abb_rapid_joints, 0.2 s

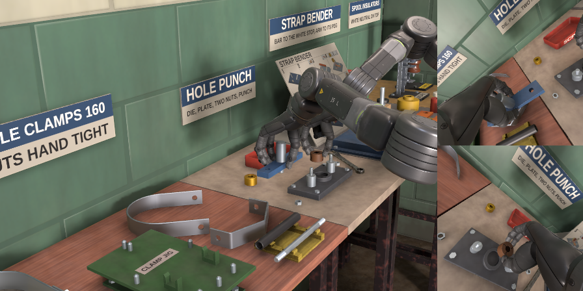R joints 131 19 -116 101 -101 73 -83, 549 -58 94, 0 0 -100, 97 -26 0, 29, tips 15 26 124, 24 70 125, 5 69 125, -10 42 56, -22 42 51. L joints 122 48 -98 97 84 -67 38, 579 197 153, 0 0 -100, -97 25 0, 25, tips 16 -27 124, 22 -67 125, 4 -68 125, -13 -67 121, -28 -66 109. Torso joints 192. Base. Camera 247 1334 606, 37 -87 -33, -92 -38 -4
T_ROB_R: MoveAbsJ [130.6,19.3,-116.1,100.8,-100.5,72.8,-83.0], vmax, fine, tool0;
T_ROB_R: g_MoveTo 28.6;
T_ROB_R: Set_thumb [14.9,25.9,123.7];
T_ROB_R: Set_index [24.0,70.1,124.9];
T_ROB_R: Set_middle [5.4,68.8,125.0];
T_ROB_R: Set_ring [-9.9,42.1,55.9];
T_ROB_R: Set_little [-22.1,42.0,50.7];
T_ROB_L: MoveAbsJ [121.8,47.6,-97.9,97.4,84.3,-67.2,38.4], vmax, fine, tool0;
T_ROB_L: g_MoveTo 25.1;
T_ROB_L: Set_thumb [15.6,-27.4,124.1];
T_ROB_L: Set_index [21.6,-67.3,125.1];
T_ROB_L: Set_middle [4.3,-67.7,124.9];
T_ROB_L: Set_ring [-12.9,-67.2,121.4];
T_ROB_L: Set_little [-27.7,-66.1,109.4];
Set_torso [192.2];
Set_base [0.0,0.0,0.0];

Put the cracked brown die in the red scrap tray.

T_ROB_R: MoveAbsJ [128.7,19.9,-116.9,94.5,-100.9,71.2,-88.3], vmax, fine, tool0;
T_ROB_R: g_MoveTo 13.6;
T_ROB_R: Set_thumb [16.4,44.7,118.6];
T_ROB_R: Set_index [22.7,60.5,122.7];
T_ROB_R: Set_middle [5.4,59.3,121.9];
T_ROB_R: Set_ring [-10.0,42.3,55.8];
T_ROB_R: Set_little [-21.8,42.0,50.6];
T_ROB_L: MoveAbsJ [122.0,47.6,-97.7,97.3,84.5,-67.4,38.3], vmax, fine, tool0;
T_ROB_L: g_MoveTo 9.6;
T_ROB_L: Set_thumb [15.7,-54.3,114.1];
T_ROB_L: Set_index [20.3,-51.6,120.3];
T_ROB_L: Set_middle [4.7,-60.7,122.7];
T_ROB_L: Set_ring [-12.5,-62.3,119.9];
T_ROB_L: Set_little [-27.6,-66.0,109.4];
